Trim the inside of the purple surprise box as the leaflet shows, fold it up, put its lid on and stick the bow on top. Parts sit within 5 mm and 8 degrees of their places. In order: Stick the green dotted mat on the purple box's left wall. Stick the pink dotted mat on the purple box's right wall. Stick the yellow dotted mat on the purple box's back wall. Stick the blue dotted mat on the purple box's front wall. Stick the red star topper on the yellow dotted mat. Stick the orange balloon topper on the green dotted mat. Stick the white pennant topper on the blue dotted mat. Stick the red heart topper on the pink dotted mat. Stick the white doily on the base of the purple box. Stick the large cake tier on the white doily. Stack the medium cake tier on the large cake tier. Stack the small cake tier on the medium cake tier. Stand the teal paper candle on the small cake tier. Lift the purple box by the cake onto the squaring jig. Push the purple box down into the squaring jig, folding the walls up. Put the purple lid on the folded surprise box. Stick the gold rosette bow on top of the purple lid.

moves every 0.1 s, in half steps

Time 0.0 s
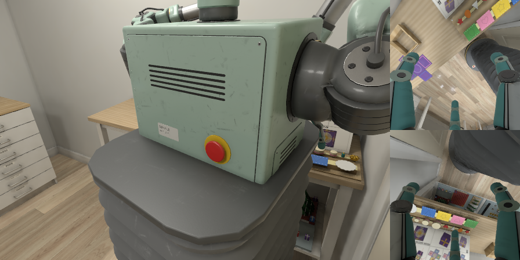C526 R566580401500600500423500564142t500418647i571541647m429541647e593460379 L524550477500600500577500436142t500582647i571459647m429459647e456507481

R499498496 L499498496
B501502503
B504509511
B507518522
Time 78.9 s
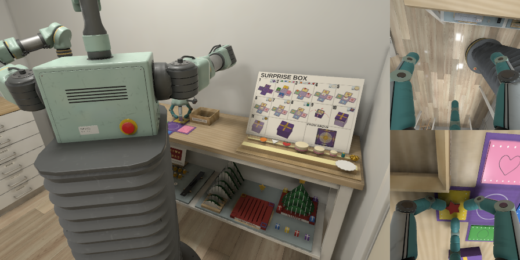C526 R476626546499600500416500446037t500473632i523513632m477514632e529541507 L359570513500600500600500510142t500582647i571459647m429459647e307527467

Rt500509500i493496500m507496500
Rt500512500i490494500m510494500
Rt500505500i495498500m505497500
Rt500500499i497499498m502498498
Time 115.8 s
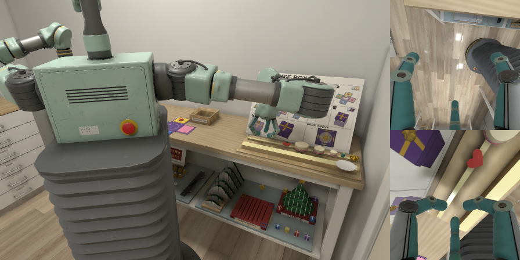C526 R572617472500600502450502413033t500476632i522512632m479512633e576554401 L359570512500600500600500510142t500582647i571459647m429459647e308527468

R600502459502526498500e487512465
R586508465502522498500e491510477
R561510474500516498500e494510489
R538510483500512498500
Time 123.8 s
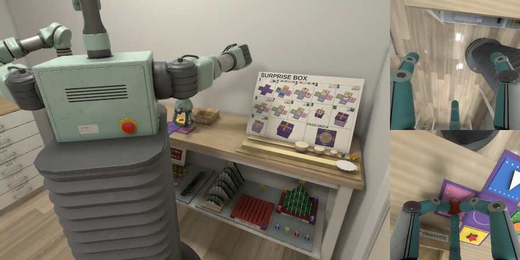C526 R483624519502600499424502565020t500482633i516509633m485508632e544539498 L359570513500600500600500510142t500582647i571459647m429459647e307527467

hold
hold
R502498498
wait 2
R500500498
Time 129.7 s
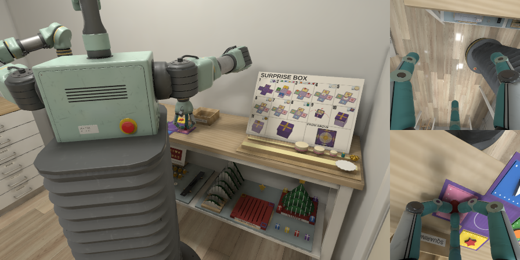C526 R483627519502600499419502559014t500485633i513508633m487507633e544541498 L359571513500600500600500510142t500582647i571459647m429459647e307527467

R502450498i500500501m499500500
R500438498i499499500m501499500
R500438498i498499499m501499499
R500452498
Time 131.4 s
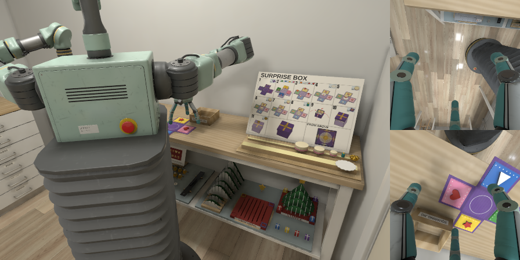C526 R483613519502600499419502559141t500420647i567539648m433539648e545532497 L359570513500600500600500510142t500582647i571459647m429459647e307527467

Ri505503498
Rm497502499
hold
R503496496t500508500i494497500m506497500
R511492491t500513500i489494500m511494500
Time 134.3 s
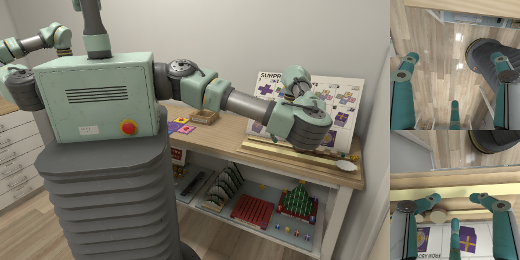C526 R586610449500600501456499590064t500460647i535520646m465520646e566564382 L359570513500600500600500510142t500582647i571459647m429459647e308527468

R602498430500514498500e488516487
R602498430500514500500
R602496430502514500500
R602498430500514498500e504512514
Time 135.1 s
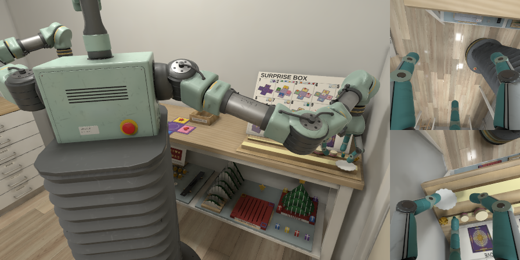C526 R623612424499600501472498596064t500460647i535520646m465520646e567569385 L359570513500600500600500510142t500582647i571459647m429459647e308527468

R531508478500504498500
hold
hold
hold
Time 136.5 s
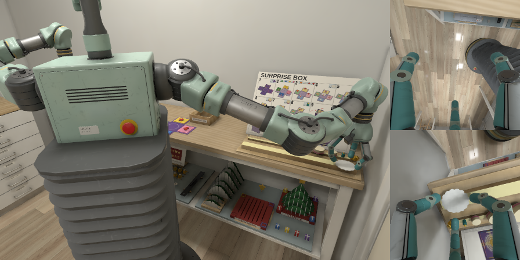C526 R627617422500600501473499596064t500460647i535520646m465520646e567573388 L359570513500600500600500510142t500582647i571459647m429459647e308527468

R498512498
R498508498
hold
hold
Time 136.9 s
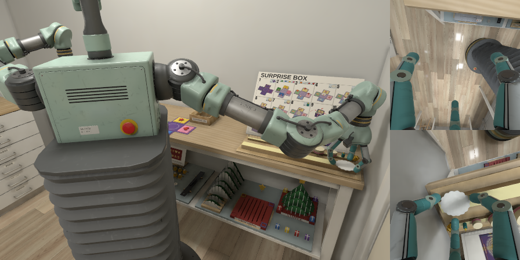C526 R627619422500600501473499596064t500460647i535520646m465520646e566575389 L359570513500600500600500510142t500582647i571459647m429459647e308527468

hold
Rt500506500i495497500m505497500
Rt500512500i490494500m510494500
Rt500512500i490494500m510494500
Ri490494500m510494500
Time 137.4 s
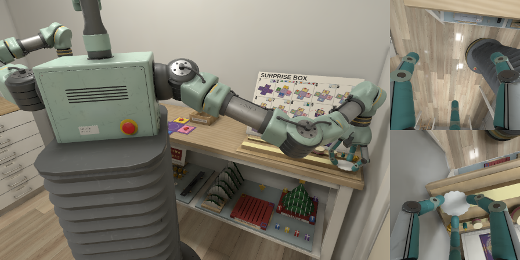C526 R627619422500600501473499596047t500470647i529516647m472516647e566575389 L359570513500600500600500510142t500582647i571459647m429459647e308527468

Rt500506500i500500499m500500499
Rt500504498i495497498m505498498
Rm505497498
Rt500504498
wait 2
R498488498
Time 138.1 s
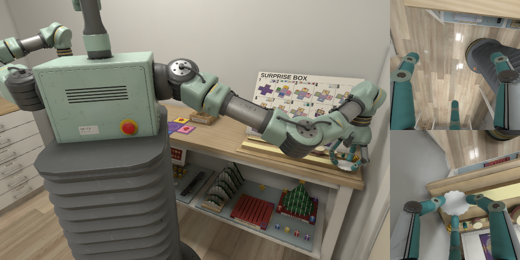C526 R627619422500600501473499596047t500470647i529516647m472516647e566575389 L359570513500600500600500510142t500582647i571459647m429459647e308527468

R492478503
R476468515
R453468528
R427478544e490484467
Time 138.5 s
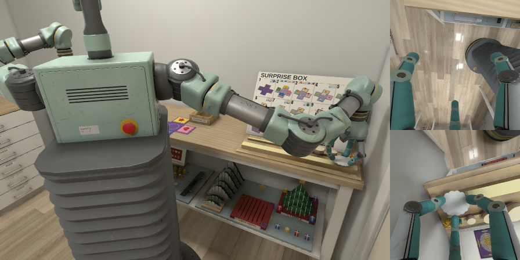C526 R623615425501600501473499596047t500470647i528516647m472516647e566571386 L359570513500600500600500510142t500582647i571459647m429459647e308527468

R406488556e488490469
R395496564e491492477
R394498566e496488484
R392500566e501484492
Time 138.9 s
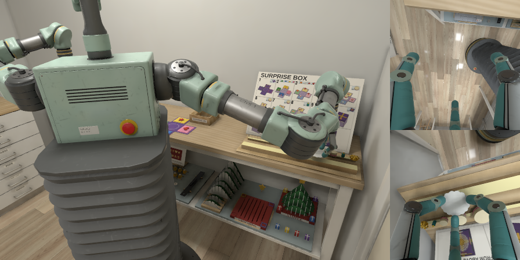C526 R605613436501600501473500596047t500470647i528516647m472516647e564569381 L359570513500600500600500510142t500582647i571459647m429459647e308527468

R392498566e506484501
R392498566e514480512
R394498566e519480524
R394498566e525478535
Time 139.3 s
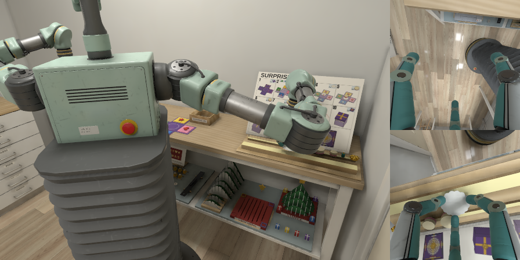C526 R585614449501600501473500596047t500470647i528516647m472516647e566566382 L359570513500600500600500510142t500582647i571459647m429459647e308527468

R394496568e530476546
R394496568e534474560
R394498568e536476574
R394498566e537472584
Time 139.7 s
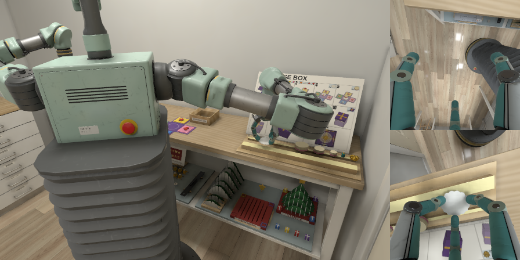C526 R566614463501600501473500596047t500470647i528516647m472516647e572561392 L359570513500600500600500510142t500582647i571459647m429459647e308527468

R394498566e537468598
R394496566e535462612
R396496566500502502500e529458627
R396496566e520450641
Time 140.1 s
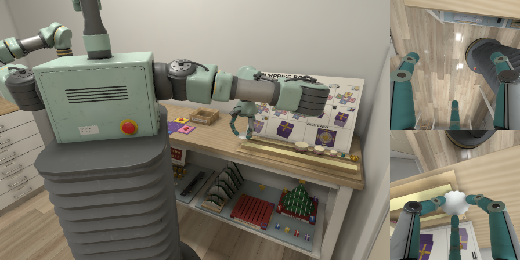C526 R546614476501600501474500596047t500470647i528516647m472516647e579554413 L359570513500600500600500510142t500582647i571459647m429459647e308527468

R396498566e508444652
R394496566
R394496566
R394496566
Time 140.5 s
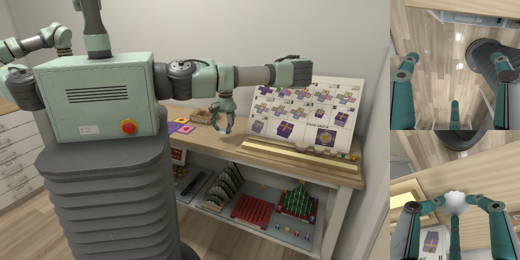C526 R527614489501600500474500597047t500470647i528516647m472516647e579543443 L359570513500600500600500510142t500582647i571459647m429459647e308527468

R394498566e450458656
R394498566502500502500e433466650
R394498566
R394496566
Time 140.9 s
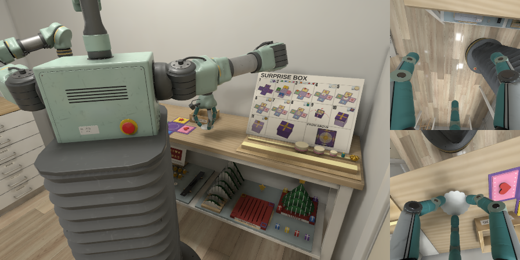C526 R507614502501600501474499597047t500470647i528516647m472516647e567535472 L359570513500600500600500510142t500582647i571459647m429459647e308527467

R394496566
R394498566
R396504566
R397512564
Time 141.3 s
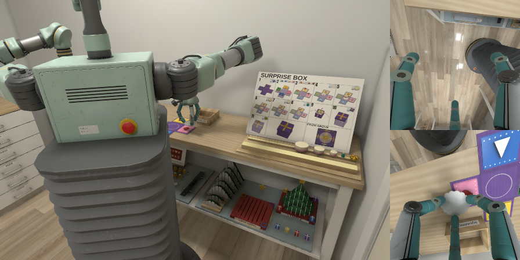C526 R487614515500600501474499597047t500470647i528516647m472516647e550532493 L359570513500600500600500510142t500582647i571459647m429459647e308527467

R399520561
R410526556
R424528548
R446524533
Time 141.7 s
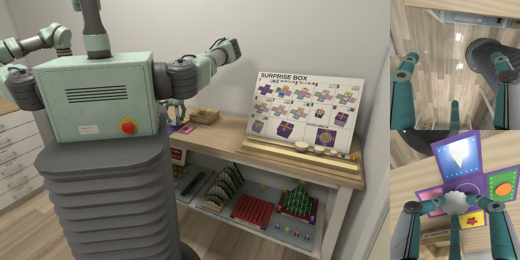C526 R470619526500600500474500597047t500470647i528516647m472516647e532534505 L359571513500600500600500510142t500582647i571459647m429459647e307527467

R466516520
R485508510
hold
hold
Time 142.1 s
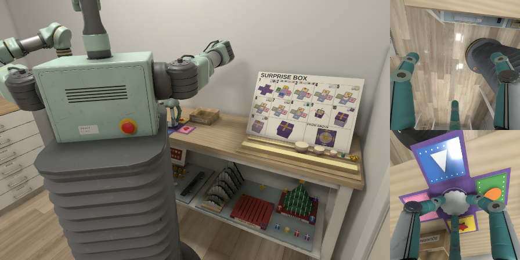C526 R465622529500600501474499597047t500470647i528516647m472516647e527536508 L359570513500600500600500510142t500582647i571459647m429459647e307527467

hold
R502500498
R502504498
R504508498500502500500
R504510498
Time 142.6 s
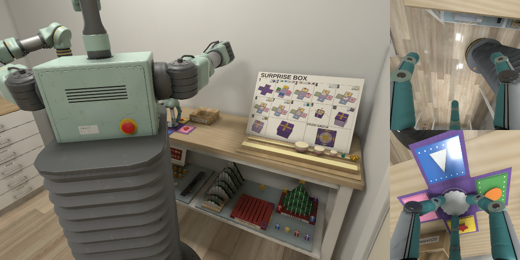C526 R465623529500600501475499597047t500470647i528516647m472516647e527537508 L359570513500600500600500510142t500582647i571459647m429459647e307527467

R504512498
R502512498
R502508498
R500506498
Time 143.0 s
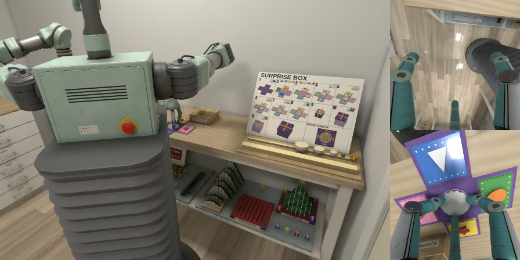C526 R465625529500600501475499597047t500470647i528516647m472516647e527539508 L359570513500600500600500510142t500582647i571459647m429459647e307527467

hold
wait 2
Rt500503499i496498499m505498499
Rt500498499i500500499m500500499
Rt500492500i505503500m495503500
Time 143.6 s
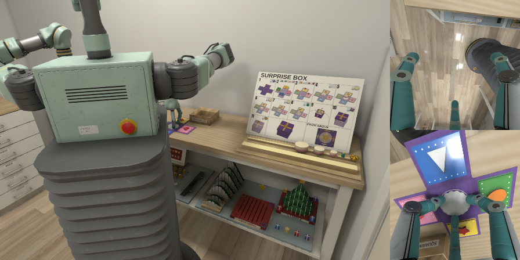C526 R465625529500600501475499597047t500470646i528516647m472516647e527539508 L359570513500600500600500510142t500582647i571459647m429459647e308527467

Rt500490500i506504500m493504500
Rt500490501i507504501m493505501
Rt500491501i505503500m494504500
Ri505503500m495504500
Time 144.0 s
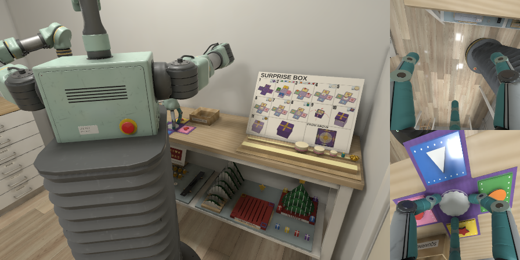C526 R465625530500600501475499597061t500461646i533519646m467519646e527539508 L359570513500600500600500510142t500582647i571459647m429459647e307527467

Rm496503500
R503498496
R503494496t500498500i501500500m500501500
R501490496t500503500i496497500m505497500
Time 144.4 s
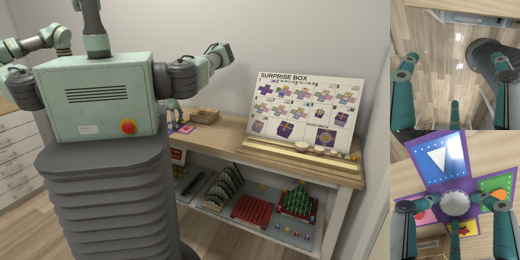C526 R465625529500600501475499597068t500458647i536521646m463521646e527539508 L359571513500600500600500510142t500582647i571459647m429459647e307527467

R500486498t500505499i495497499m505497499
R500486498
Rt500499500i501501500m498500500
Ri502502501
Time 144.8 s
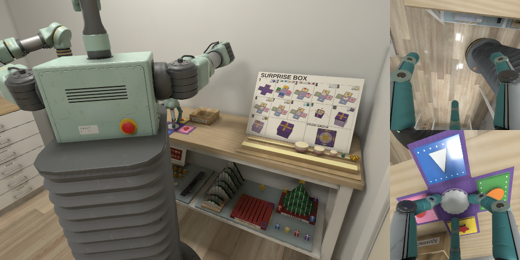C526 R465623529500600501475499597059t500462646i532518645m468519646e527537508 L359570513500600500600500510142t500582647i571459647m429459647e307527467

Rm498501501
hold
hold
R509492495
R521486487
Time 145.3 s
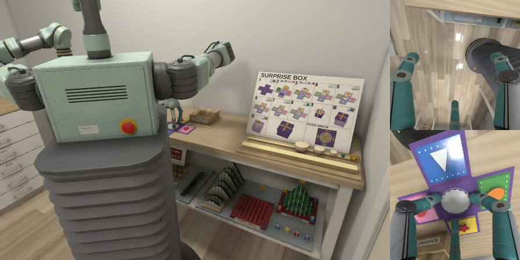C526 R466623529500600501475499597063t500460646i534520646m465520647e528537508 L359571513500600500600500510142t500582647i571459647m429459647e307527467

R542478478
R560470468
R581464457
R594462449
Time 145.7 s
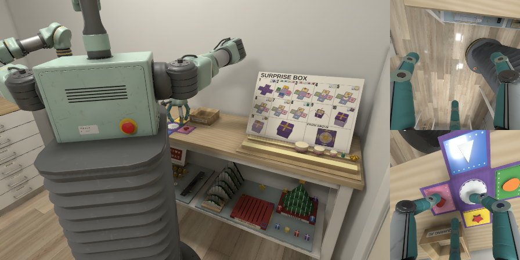C526 R478618523500600501475499597063t500460646i534520646m466520647e538534502 L359570513500600500600500510142t500582647i571459647m429459647e307527467

R602466446
R606472446
R606482444
R608488444
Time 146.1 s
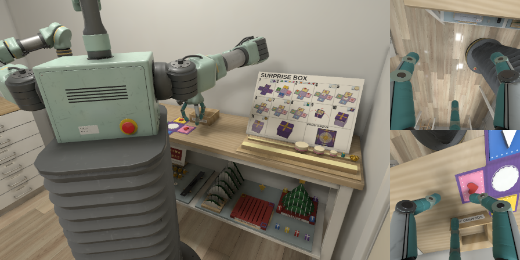C526 R498613513500600501475498597063t500460646i534520646m466520647e557532486 L359570513500600500600500510142t500582647i571459647m429459647e307527467

R605494442
R605496442
R608498444
R608498444
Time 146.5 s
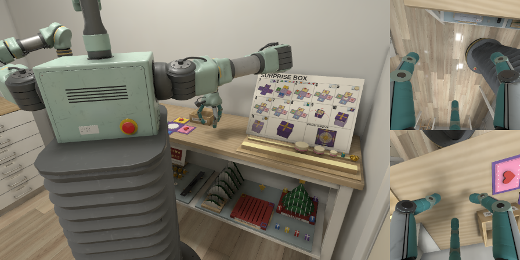C526 R518613502499600501475499597063t500460646i534520646m466520647e572537463 L359570513500600500600500510142t500582647i571459647m429459647e307527467

R606498444
R606498444
R606498444498502498500
R608498444
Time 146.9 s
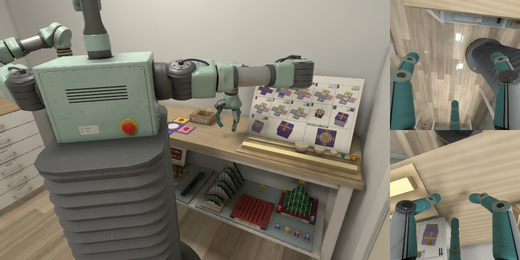C526 R535613493499600501475499597063t500460646i534520646m466520647e579544438 L359570513500600500600500510142t500582647i571459647m429459647e308527467

R606498444e505544384
R606498444
R604498444
R606498444
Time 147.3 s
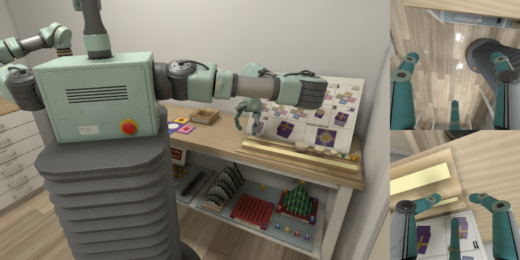C526 R558613481499600501476499597063t500460646i534520646m466520647e579552415 L359570513500600500600500510142t500582647i571459647m429459647e308527467

R605498442e484530419
R607498442e481532432
R606498444e482528442
R606498444e484520454
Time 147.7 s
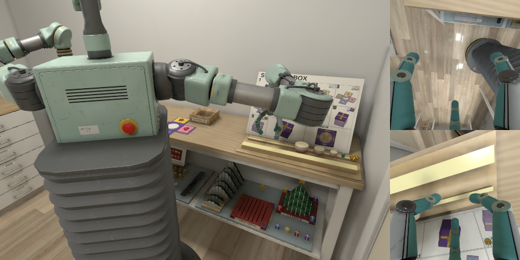C526 R578613470499600501476499597063t500460646i534520646m466520647e576558401 L359570513500600500600500510142t500582647i571459647m429459647e308527468

R606498444e485520462
R604498444e486520472
R592504450500502498500e490520483
R579508457e493516491
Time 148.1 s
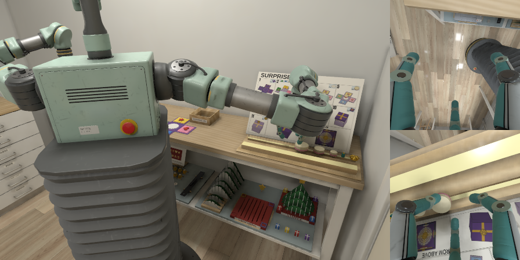C526 R597614460499600501476499597063t500460646i534520646m466520647e573562395 L359570513500600500600500510142t500582647i571459647m429459647e308527468

R556510468e496514497
R534508480e498510500
R515504490
hold
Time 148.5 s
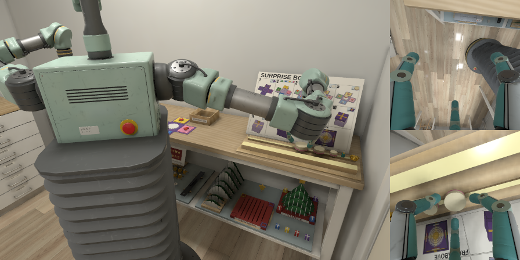C526 R603616457500600500477500597063t500460646i534520646m466520647e572564394 L359570513500600500600500510142t500582647i571459647m429459647e308527468

hold
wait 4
R496496499
hold
hold
